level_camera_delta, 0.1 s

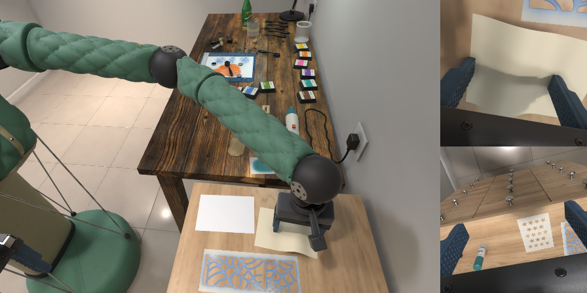R -273 338 53, 0 100 0, 14 0 99, 110. L 146 583 263, 0 100 0, -97 0 23, 84. Camera 1456, -5 73 69, 100 6 0

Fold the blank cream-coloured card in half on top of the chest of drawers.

R500500500500500500500 L500511501500500500499
